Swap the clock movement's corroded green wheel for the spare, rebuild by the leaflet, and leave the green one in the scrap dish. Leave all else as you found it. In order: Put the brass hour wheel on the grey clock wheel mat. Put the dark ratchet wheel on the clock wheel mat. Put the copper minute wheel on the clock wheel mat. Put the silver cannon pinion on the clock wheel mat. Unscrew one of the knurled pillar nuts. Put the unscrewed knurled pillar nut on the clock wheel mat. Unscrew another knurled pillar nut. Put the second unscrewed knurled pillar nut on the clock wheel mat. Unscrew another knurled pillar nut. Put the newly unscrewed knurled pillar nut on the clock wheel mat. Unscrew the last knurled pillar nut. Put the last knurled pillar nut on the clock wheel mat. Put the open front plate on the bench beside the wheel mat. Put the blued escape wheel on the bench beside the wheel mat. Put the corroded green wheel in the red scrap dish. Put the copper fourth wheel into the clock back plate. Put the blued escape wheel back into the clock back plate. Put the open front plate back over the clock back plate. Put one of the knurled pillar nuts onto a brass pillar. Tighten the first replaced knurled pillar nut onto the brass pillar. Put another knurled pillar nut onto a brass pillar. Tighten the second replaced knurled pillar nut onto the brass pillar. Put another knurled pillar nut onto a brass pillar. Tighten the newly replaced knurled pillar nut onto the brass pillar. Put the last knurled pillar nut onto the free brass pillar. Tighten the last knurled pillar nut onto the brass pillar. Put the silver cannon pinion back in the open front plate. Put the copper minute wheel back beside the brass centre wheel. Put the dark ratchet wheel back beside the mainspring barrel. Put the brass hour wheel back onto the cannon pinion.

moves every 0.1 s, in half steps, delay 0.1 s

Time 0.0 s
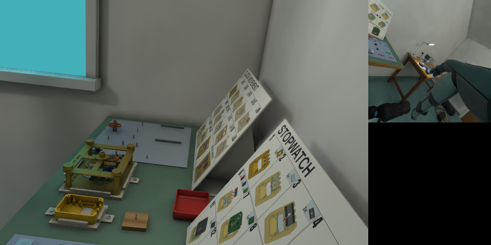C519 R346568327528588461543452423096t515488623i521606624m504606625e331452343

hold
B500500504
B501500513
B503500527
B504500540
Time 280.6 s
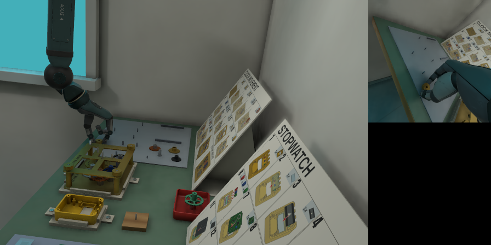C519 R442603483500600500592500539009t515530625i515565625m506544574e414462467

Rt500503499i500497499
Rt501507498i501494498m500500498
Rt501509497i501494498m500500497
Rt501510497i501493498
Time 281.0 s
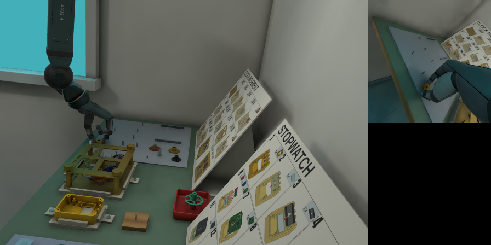C519 R442603483500600500592500539008t515531624i515563625m506544573e414462467

Rt501509498m500500497
Rt501508498m500500497
R500494500m500500497
R500482500
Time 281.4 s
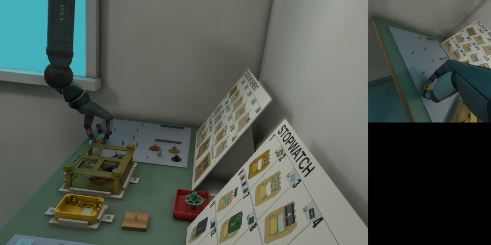C519 R442603483500600500592500539007t515532624i515563625m506544569e414462467

R500478500m500500497
hold
hold
Rm500500497
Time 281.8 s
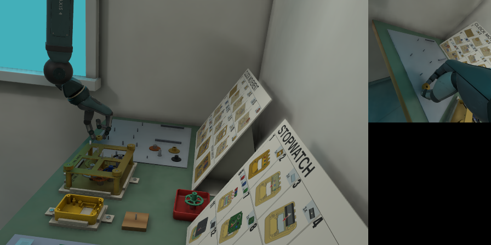C519 R442600483500600500592500539007t515532624i515563625m506544566e413459466

hold
hold
R500494500m500501498
R500484500
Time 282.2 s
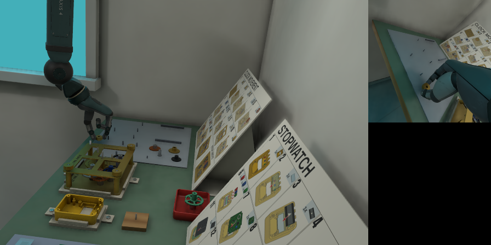C519 R442600483500600500592500539007t515532624i515563625m506544564e413459467

R499462498
R499440491500502500500
R502428469500508500500
R502430442500514500500
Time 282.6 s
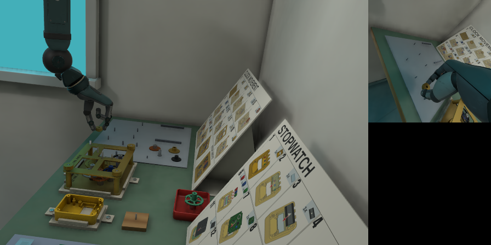C519 R442592482500600500592500539007t515532624i515563625m506545562e410451465

R502452417500520500500
R503478402500524500500
R505498400500526500500
R503508409498524501500
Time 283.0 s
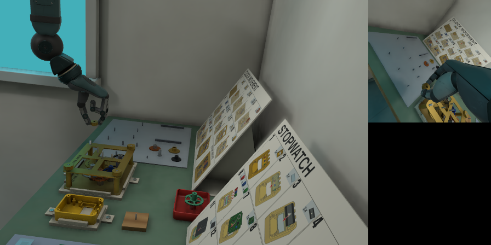C519 R443581464500600501597500523007t515532624i515563625m506545562e408441453

R502518437498516501500
R503522466500508500500
R501516484
R500506493
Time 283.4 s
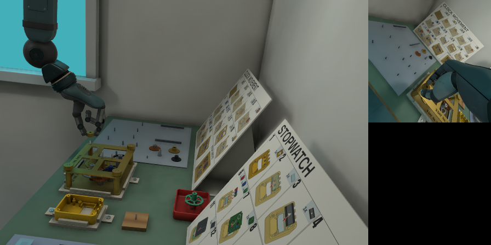C519 R443585453500600501599500513007t515532624i515563625m506545562e411444445

hold
R500500497500500500500
R500500500
hold
hold
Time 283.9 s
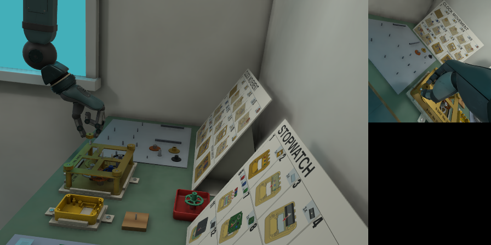C519 R443585452500600500599500512007t515532624i515563625m506545562e412444444

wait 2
R502502499
R503506500
R501510502
R501510502
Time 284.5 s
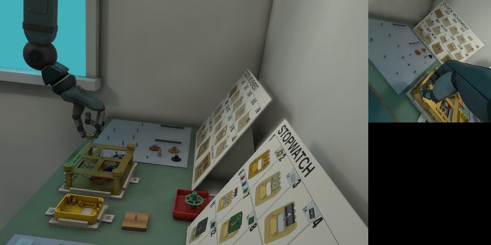C519 R443586452500600500599500512007t515532624i515563625m506545562e412445444

R500508500
R500508500
R500508500
R500510500
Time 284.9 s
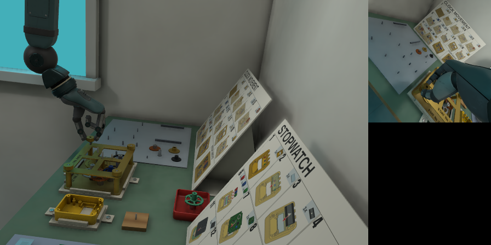C519 R443588452500600500599500512007t515532624i515563625m506545562e413447445

R500508500t500504499i500496499
Rt500499500i500499500
Rt500498500i500502500
Rt500496500i500504500
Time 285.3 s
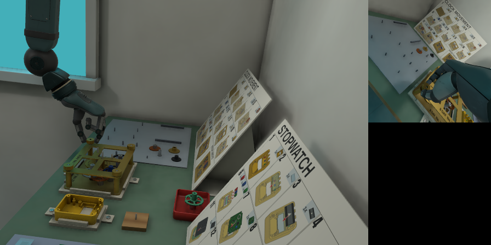C519 R444589452500600500599500512009t515530624i515564625m506545562e414448445

Rt500496500i500505500
Rt500496500i500503500m500500501
Rt500497500i500502500m500499505
Rm500499506
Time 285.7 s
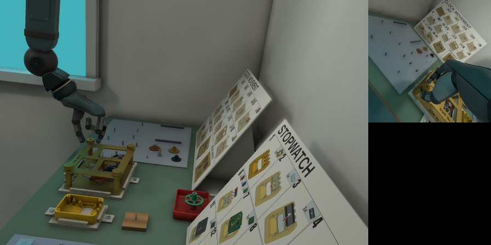C519 R444589452500600500599500512016t515526624i515568625m506545563e414448445

Rm500500506
Rt500499500m500500502
Rm500498504
Rm500499504
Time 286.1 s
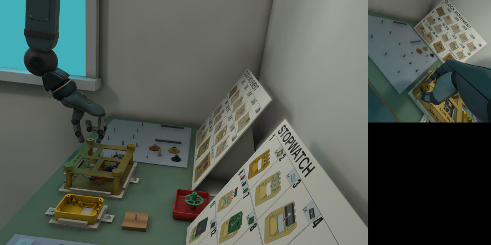C519 R444589452500600500599500512017t515525624i515569625m506544569e414448445

Rm500499504
R493500497
R480502497m500501502
R475502489500502500500
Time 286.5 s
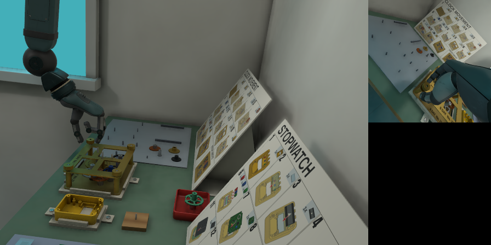C519 R442589452500600500599500512016t515525624i515570625m506542573e414448445

R478502474500506500500
R506502474500506500500i500495499
R549502492i500492499
R557500513500498500500i500496500
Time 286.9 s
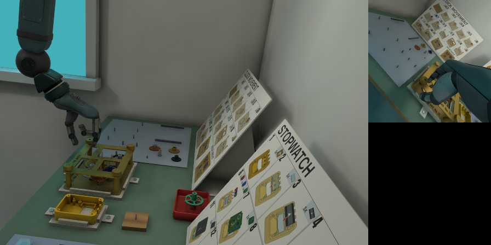C519 R442590448500600500600500509017t515524624i515570625m506543574e415449442

R525498528500494500500i500499500
R503498535500490500500i500501500
R505498538500490500500t505504500
R491498529500492500500t507507500
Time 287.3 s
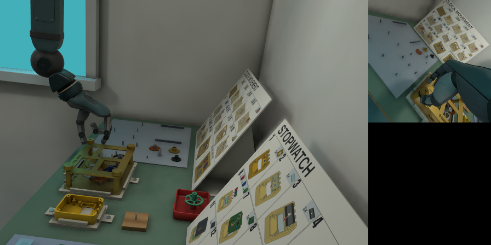C519 R447590454499600500599501514023t510518625i515569625m506543574e415449445

R454498508t506510499
R443500487502502499500t503507499
R475500472502508499500t500501500
R497502465500510500500t498499500
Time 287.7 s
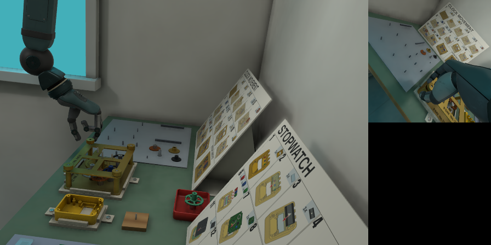C519 R439589455500600500599500515016t517526624i515571626m506543574e414449447

R494502460500510500500
R508500467500508500500i500493499
R547500490i500491499
R557500513498498501500
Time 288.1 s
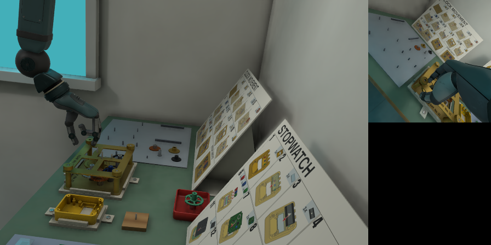C519 R441590448500600500600499509018t515525624i515572626m506543574e415449442

R526500526498494501500i500499500
R505498534500492500500i500501500
R505498538500490500500t505504500
R489500530t506507500i500501500
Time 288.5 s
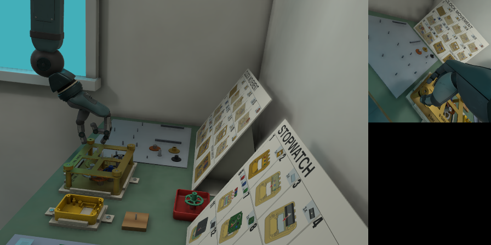C519 R447590454499600500599501514023t511518625i515568625m506543574e414449445

R454500508502498499500t506510499
R445500485502502499500t502506499
R475498472500506500500t500501500
R495500466500508500500t499498500
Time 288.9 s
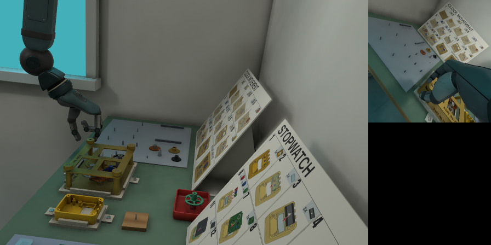C519 R440589454500600500599500515016t517526624i516571626m506543574e414449447

R494502460500510500500t498498500
R508502467500508500500i499493499
R547500490i500491499
R557500513500498500500
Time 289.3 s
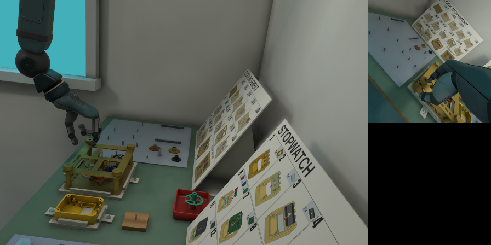C519 R442590448500600500600500509017t515525624i515570625m506543574e415449442

R526500526498494501500i500499500
R503498532500492500500i500501500
R505498538500490500500t504504500
R491500531500492500500t506507500
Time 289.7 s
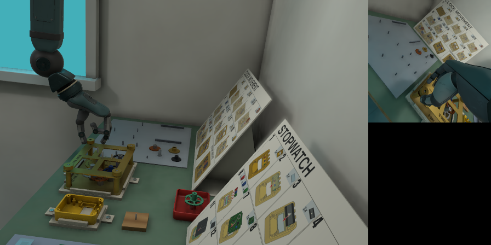C519 R447590454500600500599500514023t511518624i515568625m506543574e414449445

R454500508t506510499
R443500487502502499500
R475500472502508499500t500501500
R497502465500510500500t498498500
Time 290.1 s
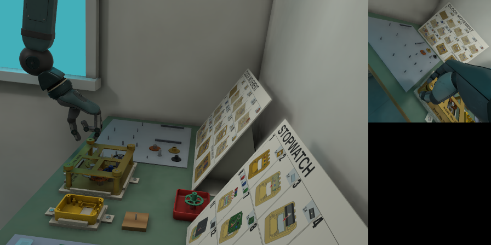C519 R439589455500600500599500515016t517526624i516571625m506543574e414449447

R494502460498510501500
R508500467500508503500i500493499
R547500490i500491499
R557500513500498500500
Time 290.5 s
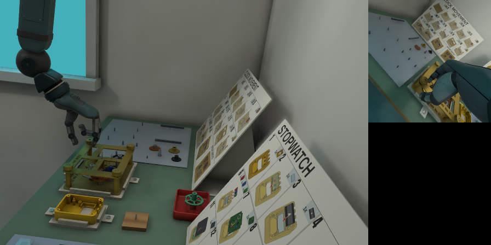C519 R442590448500600500600500509017t515524624i515570625m506543574e415449442

R524500527500492500500i500499500
R503498532499490498500t501502500i500501500
R505498538500490497500t504504500
R489500530502494499500t506507500i500501500
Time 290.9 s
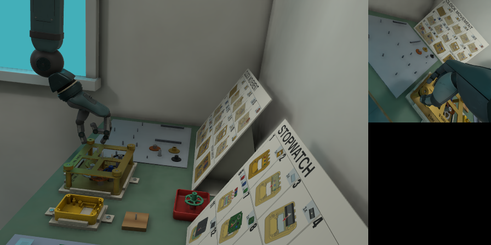C519 R447590454500600500599500515023t511518624i515568625m506543574e414449445

R454500508t506510500
R445500485500502500500t502506500
R475498472500506500500t499500500
R497500465500510500500
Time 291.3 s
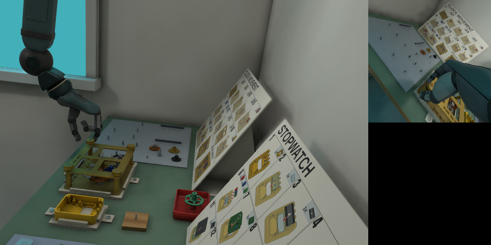C519 R439589454500600500599500515016t517527625i516571625m506543574e414449447

R494502460500510500500
R508502470500508503500i499493500
R547500490i500491499
R558500512500498500500
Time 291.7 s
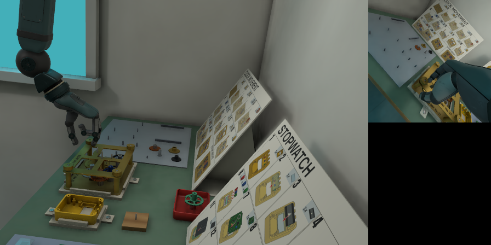C519 R440590449500600500600500509018t515525624i515572626m506543574e415449442

R526500526500494500500i500499500
R502498533499490498500i500501500
R504498539499490498500
R489500530500494500500t506507499i500501500
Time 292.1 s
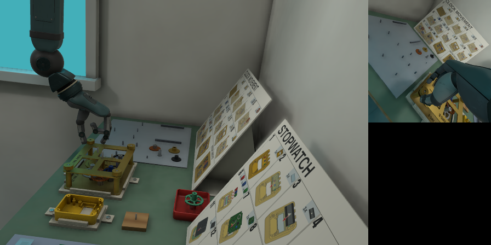C519 R447590454500600500599500515023t511518625i515568625m506543574e414449445

R454500508502498499500t506509499
R445500485502502499500t503505499
R475500472500506500500t499500500
R497502465500508500500
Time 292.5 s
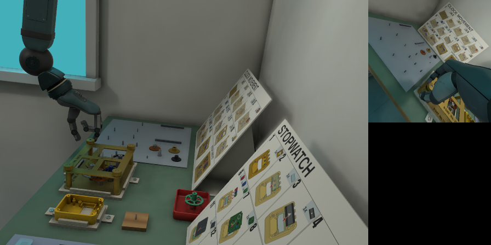C519 R439589454500600500599500515016t517526624i516571626m506543574e414449447

R494502460500510500500
R508500467501508502500i499493499
R547500490i500491499
R557500513500498500500
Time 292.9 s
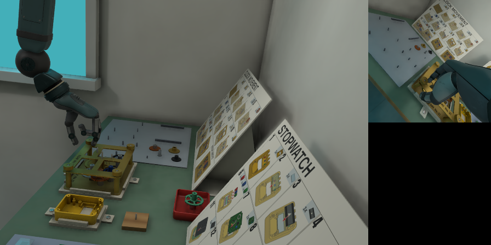C519 R442590448500600500600500509017t515525624i515570625m506543574e415449442

R524500527500494500500i500499500
R503498532500490500500i500501500
R505498538500490500500t504504500
R491500529500492500500t506506500
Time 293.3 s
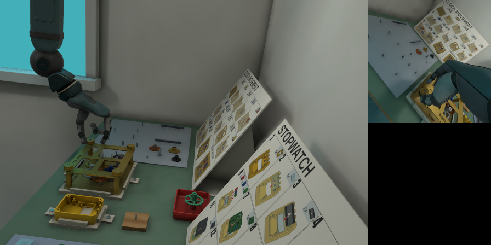C519 R447590454499600500599501514023t511518625i515569625m506543574e414449445

R454500508t505509499
R443500487502502499500
R475498472502508499500t499501500
R497500465500510500500t499499500
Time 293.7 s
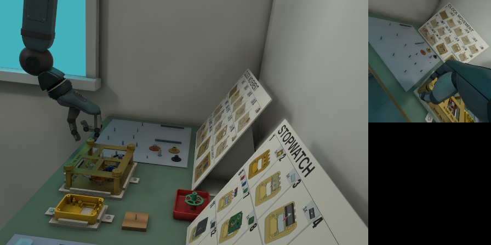C519 R439590454500600500599500515016t517526624i516571626m506543574e414449447

R495502459498510501500
R487502465500508503500t499499500i499493499
R489500481i500491499
R496500495500502500500i500492499
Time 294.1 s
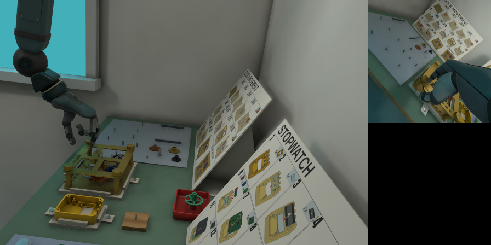C519 R439590448500600500600500509018t516525624i515573626m506543574e415449442

hold
Ri501497499
R521500502
R557500508500498500500i501500500
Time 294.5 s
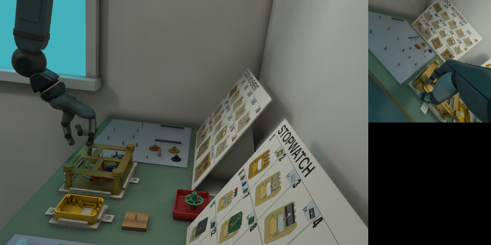C519 R439590448500600500600500508015t515524624i515566625m506543574e415449442

R560500518500496500500i500502501
R525498528500492500500i499503501
R501498536500490500500
R504498539502490499500t505503500
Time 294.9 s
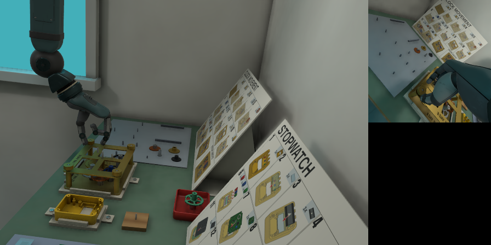C519 R447590452499600500599501513020t510521624i515568625m506543574e415449444

R489500530t507506500i500501500
R453500507502498499500t506509499
R443500487500502500500t502505499
R475498472500506500500t499501500
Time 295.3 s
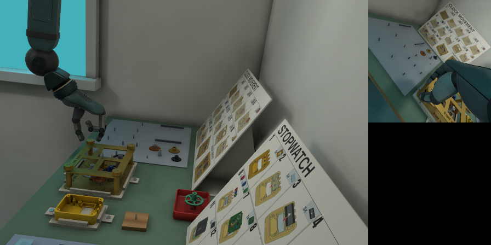C519 R443590456500600500599500516017t516524624i515569625m506543574e414449448

R497500465500510500500
R495502459500510500500t498499500
R508502467500508500500i499492499
R546500489i500491499
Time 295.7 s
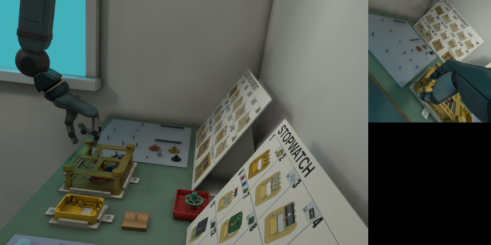C519 R440590449500600500600500510019t515525624i515575626m506543574e415449443

R557500513498498501500
R527500527498492501500i500499500
R503498532500492500500i500501500
R505498538502492499500t505504500
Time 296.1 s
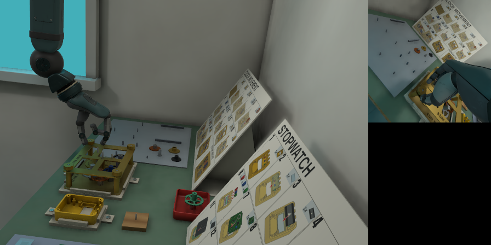C519 R447590451499600500599501512019t511521624i515568625m506543574e415449444

R489500530502492499500t506506500i500501500
R453500510t506509500
R443500487500502500500t502505500
R475500472500506500500t500501500
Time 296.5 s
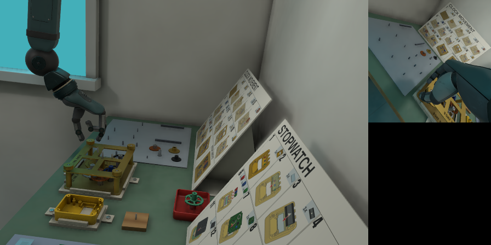C519 R441590456500600500599500516016t517525625i515569625m506543574e414449448

R497502465500510500500t499499500
R495502459500512500500
R508500467t499499500i499493499
R546500489i500491499
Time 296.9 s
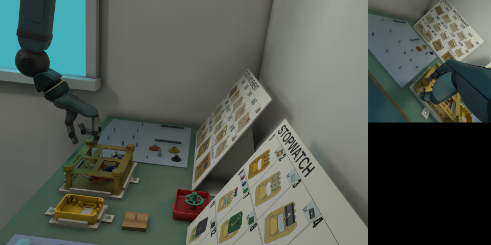C519 R440590449500600500600500510019t516525625i515575626m506543574e415449443

R558500512498498501500
R526500526501494502500i500499500
R502498533500492500500i500501500
R505498538500490500500
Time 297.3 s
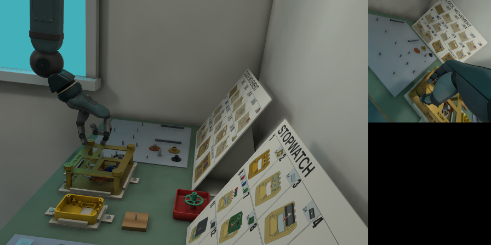C519 R447590452499600500599501512021t512520625i515568625m506543574e415449444

R492500530t505506499
R454500508502498499500t505509499
R443500487
R473498473500506500500t500501500
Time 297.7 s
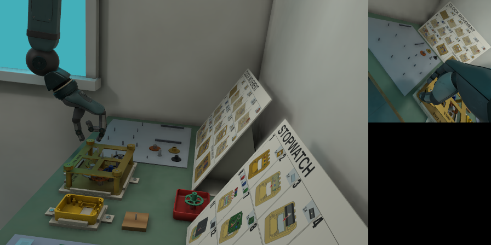C519 R441590456499600500599501516016t516525624i515569625m506543574e414449447

R497500465500510500500t499499500
R495502459500512500500
R509502464i499493499
R546500489i500491499
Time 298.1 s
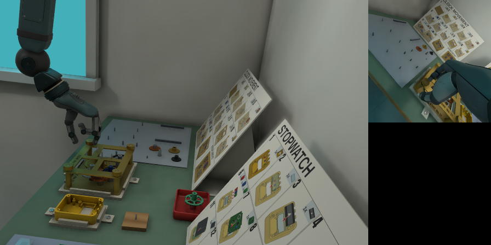C519 R440590449500600500600500510019t516525624i515575626m506543574e415449443

R557500513500498500500
R525500528500494500500i500499500
R503498532500492500500i500501500
R505500538500490500500
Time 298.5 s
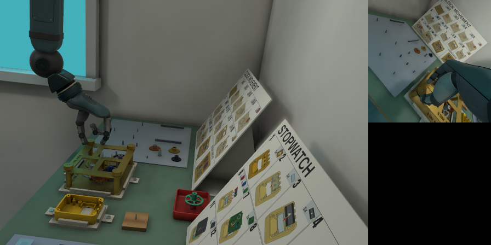C519 R447590452500600500599500512020t511520624i515568625m506543574e415449444

R491500531t506506500
R454500508t505509499
R444500484t502505499
R475498472500506500500t500501500
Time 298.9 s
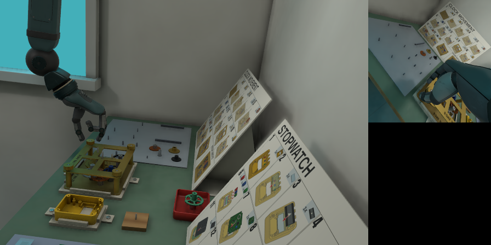C519 R441590456500600500599500516016t517525624i515569625m506543574e414449448

R495500466500510500500t499499500
R494502460500510500500
R508502467500508500500t499499500i499492499
R546500489i500490499
